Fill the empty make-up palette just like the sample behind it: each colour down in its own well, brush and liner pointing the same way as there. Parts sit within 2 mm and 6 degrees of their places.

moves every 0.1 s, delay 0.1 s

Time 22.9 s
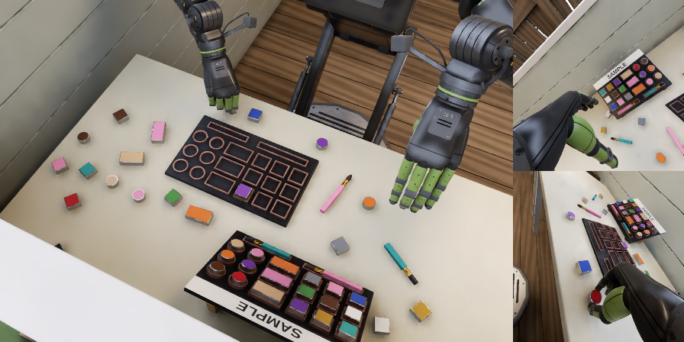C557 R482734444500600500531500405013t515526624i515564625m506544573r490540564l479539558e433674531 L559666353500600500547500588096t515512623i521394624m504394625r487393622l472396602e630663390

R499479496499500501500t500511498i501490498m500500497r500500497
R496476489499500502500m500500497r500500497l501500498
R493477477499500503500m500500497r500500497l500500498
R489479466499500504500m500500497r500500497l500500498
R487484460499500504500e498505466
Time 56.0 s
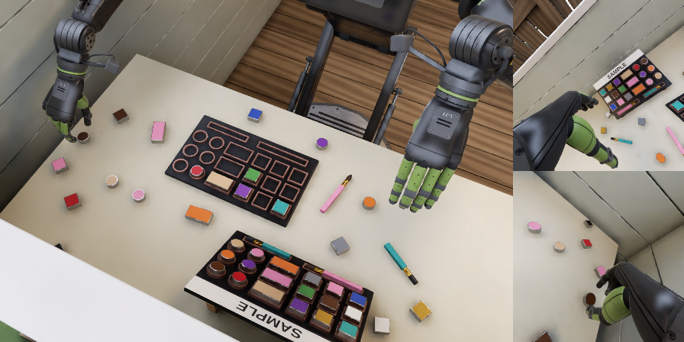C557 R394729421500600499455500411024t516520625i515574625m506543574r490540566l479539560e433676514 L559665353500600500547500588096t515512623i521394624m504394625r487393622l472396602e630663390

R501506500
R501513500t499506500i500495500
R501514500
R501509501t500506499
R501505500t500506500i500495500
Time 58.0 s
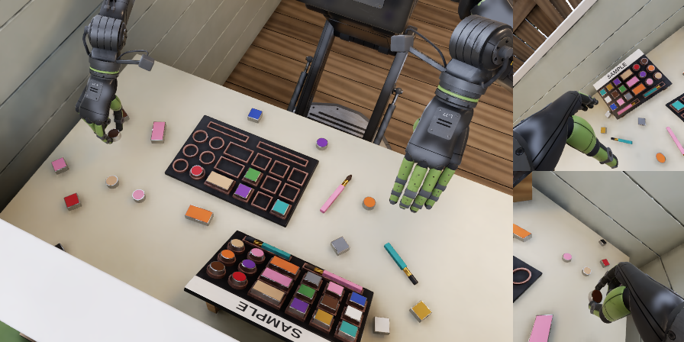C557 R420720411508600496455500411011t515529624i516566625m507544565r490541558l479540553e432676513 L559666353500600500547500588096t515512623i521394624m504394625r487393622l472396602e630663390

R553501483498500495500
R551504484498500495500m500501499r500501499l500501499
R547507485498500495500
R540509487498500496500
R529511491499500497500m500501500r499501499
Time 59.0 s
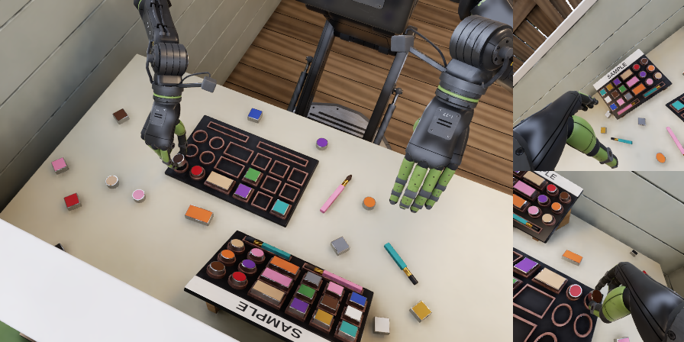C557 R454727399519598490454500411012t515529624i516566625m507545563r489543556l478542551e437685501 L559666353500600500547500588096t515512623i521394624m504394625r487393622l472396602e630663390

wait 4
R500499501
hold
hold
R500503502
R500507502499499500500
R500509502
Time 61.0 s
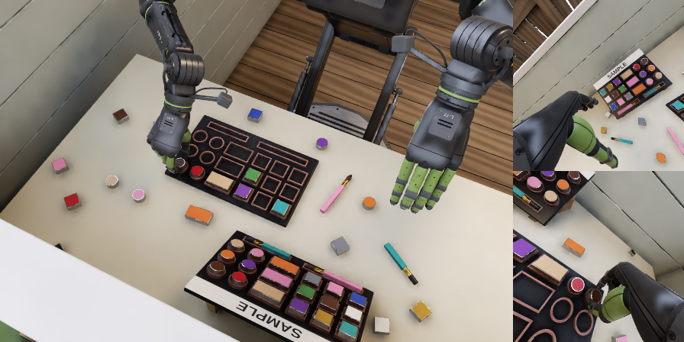C557 R454732400500600499455499411013t517528624i516566625m507545563r489543556l478542551e439686496 L559666352500600500547500588096t515512623i521394624m504394625r487393622l472396602e630663390

Rt499497500i500504500
Rt500497500
Rt500497500i500501500m500500501r500500501
Ri500501500m500499505r501497503l500499501
R501499501t499498500m500498507r500498506l501498505
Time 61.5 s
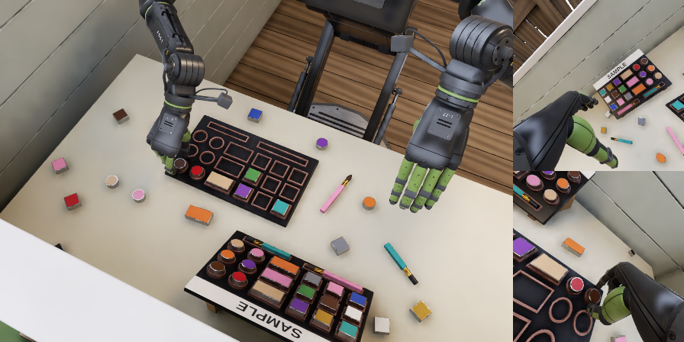C557 R454732400500600499455499411019t517524624i516570625m507545563r490542556l478542551e439686496 L559666352500600500547500588096t515512623i521394624m504394625r487393622l472396602e630663390

Rm500498508l500498504
R501500501t499499500m500500506r500500503l501499506
Rt499499500r500500502
Rr500500502l501499503
R501499501r500500502l500500501
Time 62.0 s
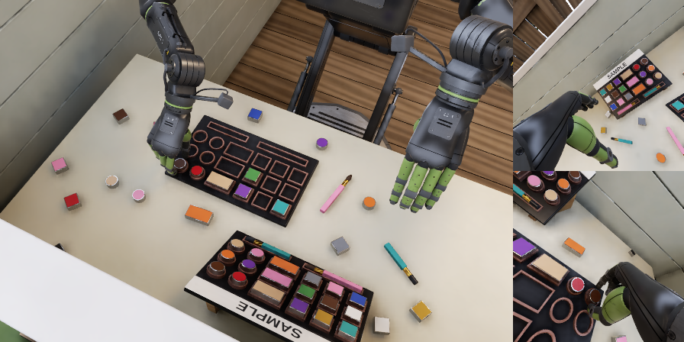C557 R454732400500600499455499411019t516523624i516571625m507544573r490540563l479539558e439686496 L559666352500600500547500588096t515512623i521394624m504394625r487393622l472396602e630663390

Rt499498501r500500502l500500501
hold
R500498500t499497501
R500497500i499500500
R500494500t499497500
R500489501
R500485501t500500499
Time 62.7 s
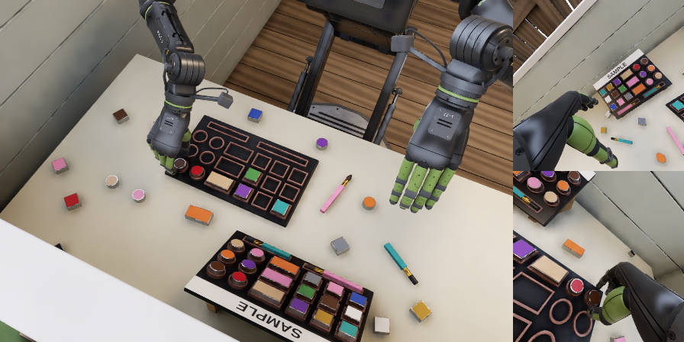C557 R454730399500600499455499411022t514521625i515571625m507544573r490540565l478539559e439686495 L559666352500600500547500588096t515512623i521394624m504394625r487393622l472396602e630663390

R496483498t500499500i500502501r500500501
R489481491m499500501
R479484481i500502500
R469491472t501500500
R464498469
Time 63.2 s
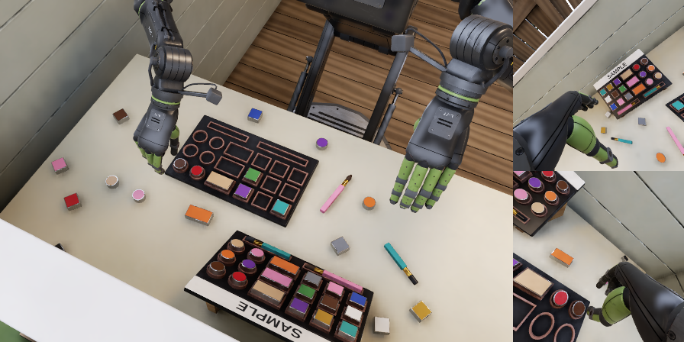C557 R447723394500600500455500411024t514519625i515574626m506544574r490540566l478539559e439682492 L559665353500600500547500588096t515512623i521394624m504394625r487393622l472396602e630663390

R466504471
R474509477
R483512485
R490511493
R496508498
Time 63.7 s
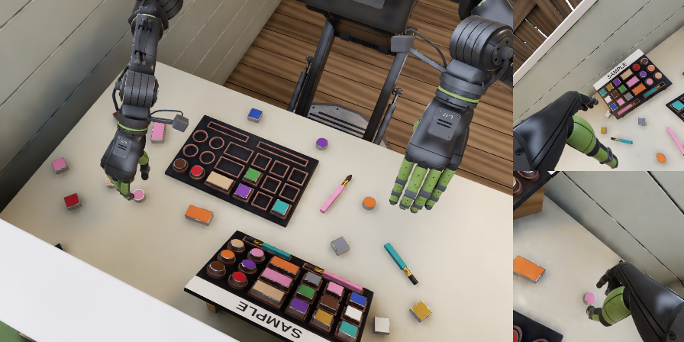C557 R433727381501600500455500411024t515520625i515574625m506544574r490540566l478539559e443681481 L559666352500600500547500588096t515512623i521394624m504394625r487393622l472396602e630663390

hold
hold
R500499501
hold
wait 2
R500507501e501500499
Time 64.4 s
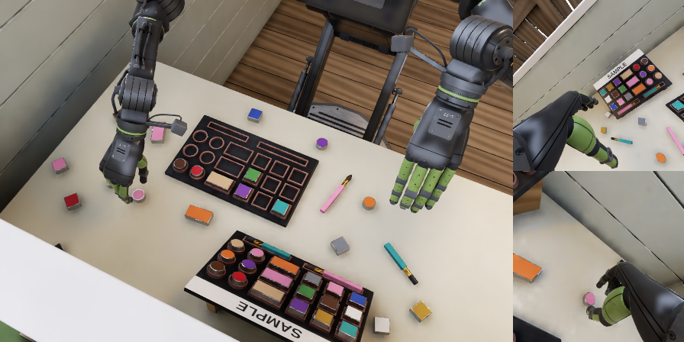C557 R432729381500600500455500411024t515520625i515574625m506544574r490540566l478539559e444682480 L559666352500600500547500588096t515512623i521394624m504394625r487393622l472396602e630663390

R500514501t500506500i500495500
R500513501
R501509501
R501504501t500505500i500495500
R501502501t500505500
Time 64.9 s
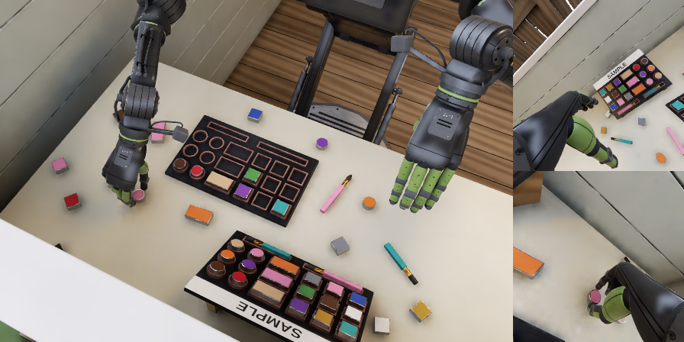C557 R432734381500600500455500411016t515525625i515570625m506544574r490540566l478539559e444684480 L559666352500600500547500588096t515512623i521394624m504394625r487393622l472396602e630663390

R500500501t500505500i500495500
Rt500502499i500498499
Rt500505498i501494498m500500499r500500499
R500498501t500510497i501490497m500500497r500500497l501500497
R501492501t500512497i501489497
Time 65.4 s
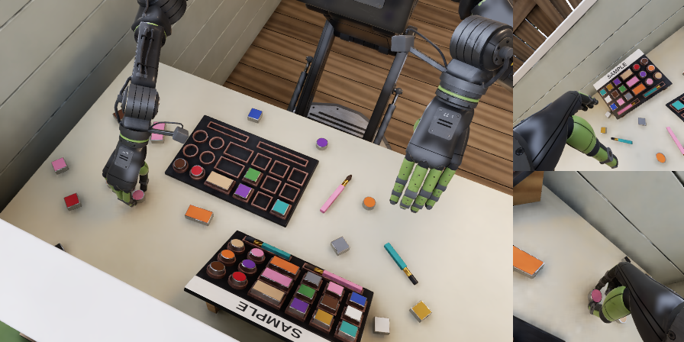C557 R432735381500600500455500411012t515528624i516567625m506544573r490540565l478539559e445684480 L559666352500600500547500588096t515512623i521394624m504394625r487393622l472396602e630663390

R501484501t501511497m500500497r500500497
R504478505499500499500m500500497r500500497l501501498
R510475510m500500497l501501498
R520476518499500497500m500500497r500500497l500500498
R529479525498500496500m500500497l500500498
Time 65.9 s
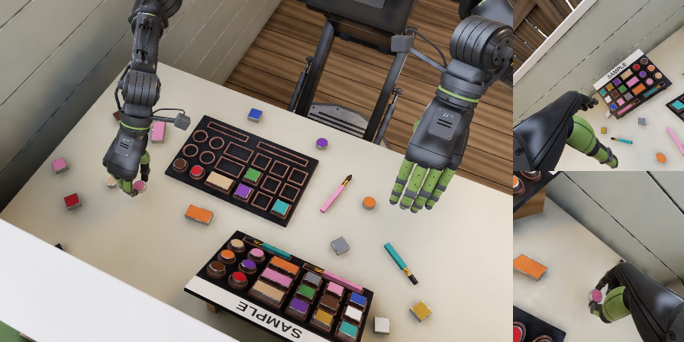C557 R436725383501600498455499411011t515529624i515567625m506544568r490540561l479540555e442682483 L559666352500600500547500588096t515512623i521394624m504394625r487393622l472396602e630663390

R534485531498500495500m500500497r500501497l500500498
R537490532498500495500e491501524
R537495532498500495500m500500497r500501498l500501498e492500523
R537499532499500495500
R538502533499500494500
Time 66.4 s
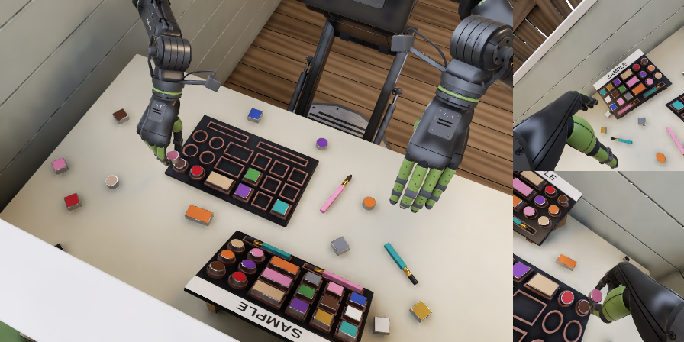C557 R454720399509599493455498411011t515529624i515567625m506544564r490541557l478541552e437682496 L559666353500600500547500588096t515512623i521394624m504394625r487393622l472396602e630663390

R537505532498500494500m500501499r500501499l500501499
R533508529498500495500
R528510525499500496500
R520512518500499497500r499501499
R513512511500499498500
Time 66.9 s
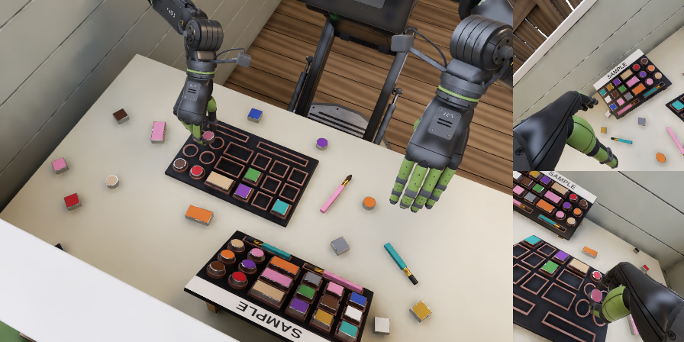C557 R472723413517598490454499411012t515529624i515567625m506545563r490542556l478542551e436685507 L559665353500600500547500588096t515512623i521394624m504394625r487393622l472396602e630663390

R506509505
R502505502
hold
hold
R501499501
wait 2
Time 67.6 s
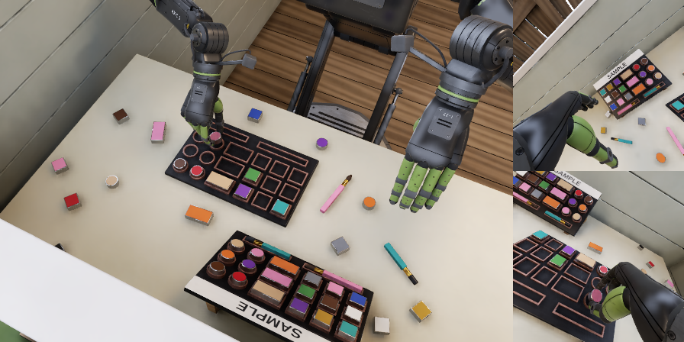C557 R474727415519598490455500411012t515529624i515567625m506545563r490543556l478542551e437687509 L559666353500600500547500588096t515512623i521394624m504394625r487393622l472396602e630663390

R501503501
R501508502
R501509502
R500507502499501500500
R498503502
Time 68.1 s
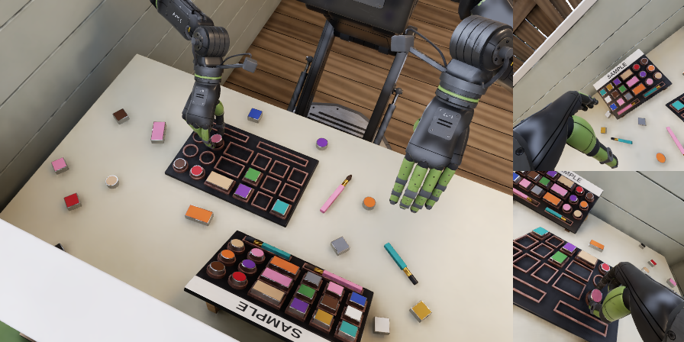C557 R475730415519598490455499411012t515529624i515567625m506545563r490543556l478542551e437689509 L559666353500600500547500588096t515512623i521394624m504394625r487393622l472396602e630663390

R497501502500500501500
R499500501503500505500
R501500500505500510500
R502500500506500512500
R503499500506500512500t499507498i501492498e504500478
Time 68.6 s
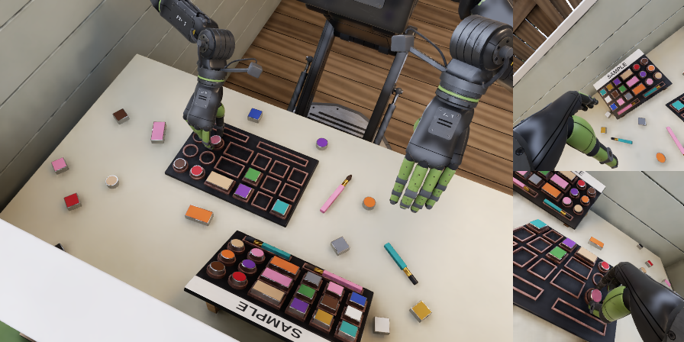C557 R474731416509599494454499411012t516529624i515566625m506545563r490543556l478542551e438690507 L559666352500600500547500588096t515512623i521394624m504394625r487393622l472396602e630663390

R502499499504500508500t499503500i500497500
Rt500499500i500501500
Rt500497500i500503500
Ri500504500
Rt500498500
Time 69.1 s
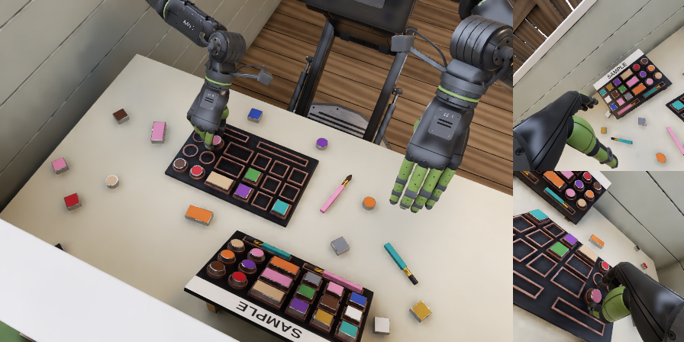C557 R474731415500600499454499411016t516526624i515569625m506545563r490543556l478542551e439690501 L559666353500600500547500588096t515512623i521394624m504394625r487393622l472396602e630663390

Rt500497500i500501500m500499503r500499502l500499502
Ri500501500m500499506r500499504l500499503
R501496501t499497500r500498507l501498506
R501491501m500500506r500500505l501499504
R500486501m500500505r500500503
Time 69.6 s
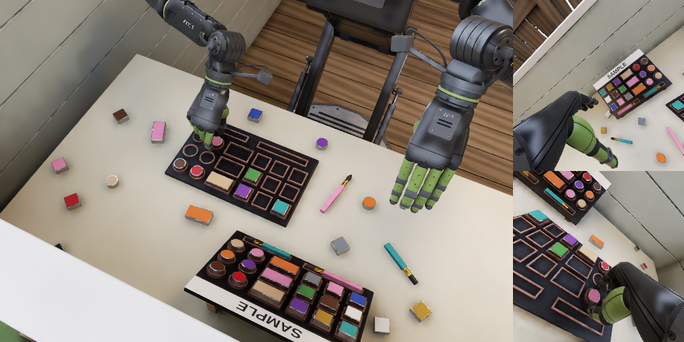C557 R474731415500600499454499411020t515523624i515571625m506544568r490541561l478540555e439690500 L559666352500600500547500588096t515512623i521394624m504394625r487393622l472396602e630663390

R498484501t500493500i500506500m500500505r500500502l500500502
R491483503500497500500t500484500i500516500m500500502r500500502
R482483506500493500500m500500502r500500502
R469487510500488500500r500500502l500500501
R460491513500485500500
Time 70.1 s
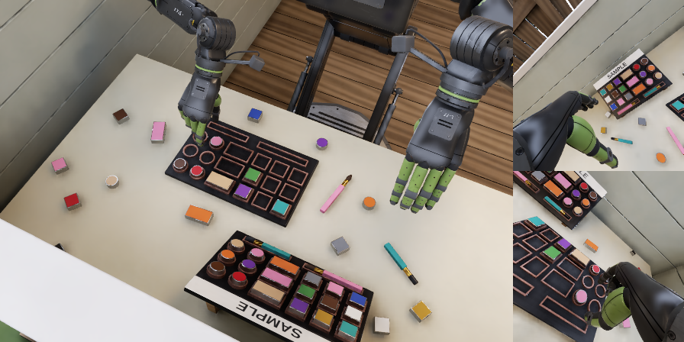C557 R469722417500600499461499408042t515508624i515586625m506544574r490541564l478540558e437685503 L559666352500600500547500588096t515512623i521394624m504394625r487393622l472396602e630663390

R456497514500484500500l501500501
R456501514500484500500r500499501
R459506513500485499500
R466509510499487499500l500499501
R476511507499490500500
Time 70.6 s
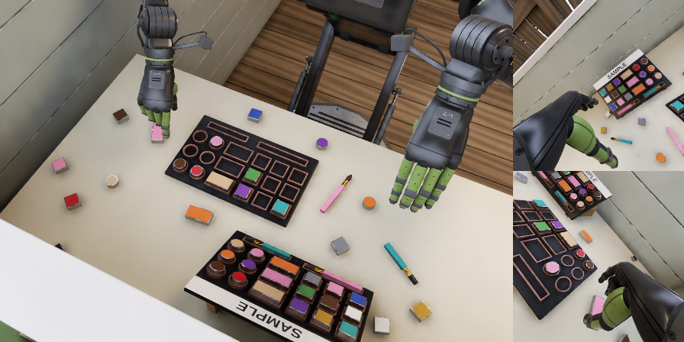C557 R446724424501600500489500401044t515506624i515588625m506544574r490540566l479540559e432675522 L559665353500600500547500588096t515512623i521394624m504394625r487393622l472396602e630663390

R485512505500494501500
R494510503
R499505502500499500500
hold
hold
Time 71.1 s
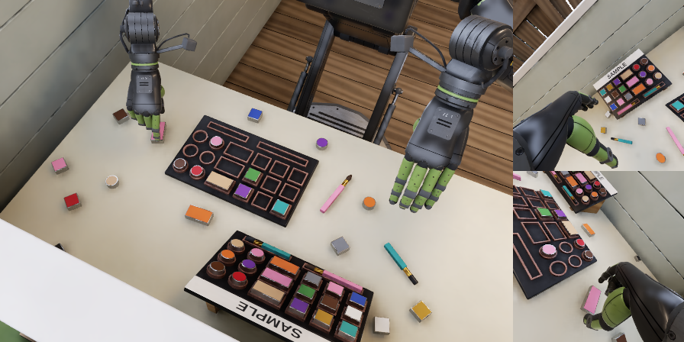C557 R440729425501600500497500400044t515506624i515588625m506544574r490540566l478539560e433674526 L559666353500600500547500588096t515512623i521394624m504394625r487393622l472396602e630663390

hold
R498503499
R496506498
R497509499
R499509499t500505500i500494500
R501508500e500500498
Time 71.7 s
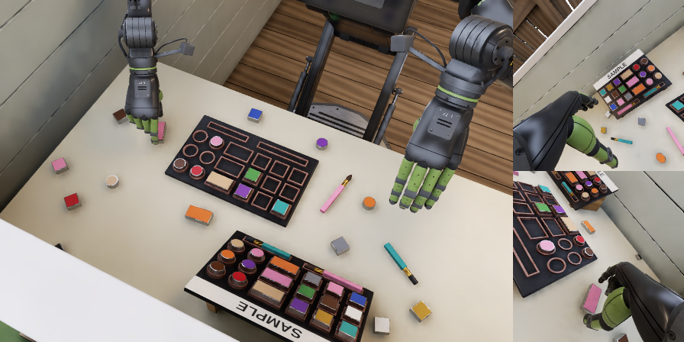C557 R439732425501600500497500400044t515506624i515587625m506544574r490540566l478539560e433675525 L559666353500600500547500588096t515512623i521394624m504394625r487393622l472396602e630663390

R501506501500500501500t500505500i500494500
R500504501t500505500i500494500
Ri500495500
Rt500499500i500499500
R500500501t500503500i500496500r500500499l501500499
Rt500508500i501491500m500500497r500500497l501500498
R501498501t500512499i501489499l501500497
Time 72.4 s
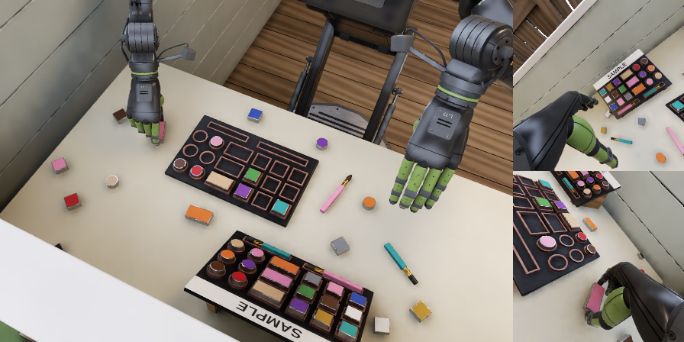C557 R439735425500600500497500400036t515511624i515580625m506544574r490540566l479539560e433675525 L559666353500600500547500588096t515512623i521394624m504394625r487393622l472396602e630663390

R501492501t501511499m500500497r500500497
R501485500500499500500t501513499i501488499m500500497r500500497l501500497
R505478497499496500500m500500497r500500497
R512474494499492501500m500500497r500500497l500500498
R520476490499487502500i501487498m500500497r500500497l500500498
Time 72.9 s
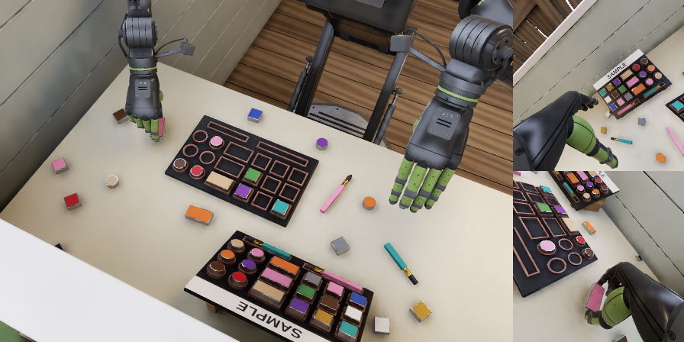C557 R440730424500600500500500400033t515513624i515579626m506544569r490540561l479539555e433674525 L559666353500600500547500588096t515512623i521394624m504394625r487393622l472396602e630663390

R525481487499483502500
R528487485498481502500m500500497r500501498l500501498
R528490484498480502500
R528493485498480502500m500500497r500501498
R527494485498480501500
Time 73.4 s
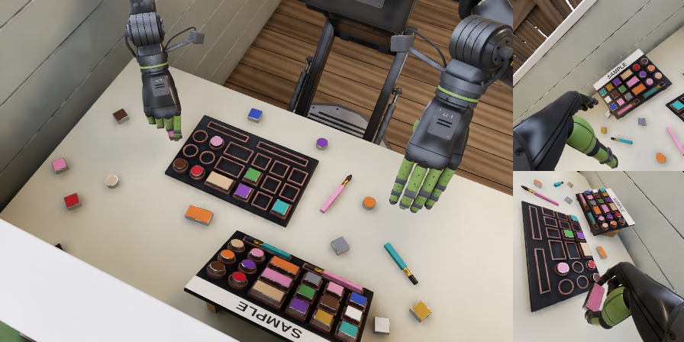C557 R452721417497600497530498405033t515512625i514578625m506544565r490540558l479540553e432675516 L559666353500600500547500588096t515512623i521394624m504394625r487393622l472396602e630663390

R527496486497480501500m500501498r500501499l500501499
R527497485497481501500
R528499485497481501500e505504474
R528501485497480501500r499501499l500501499
R527503486497480501500
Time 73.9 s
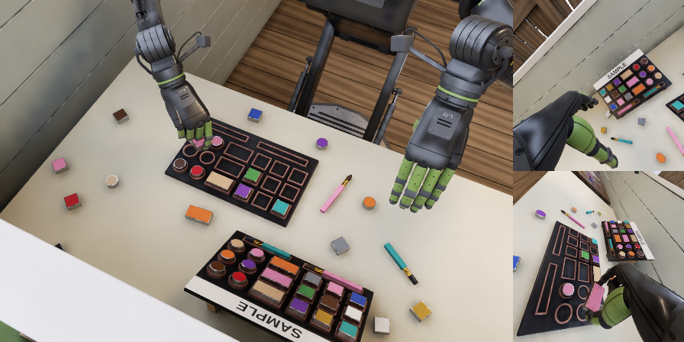C557 R467720408497600491563495422034t515512625i514578625m506545562r490541557l478541551e434679503 L559666353500600500547500588096t515512623i521394624m504394625r487393622l472396602e630663390

R526504486497481501500
R524506487497482500500r500502499
R522508489498484500500
R517510492498488500500
R511510495499492500500
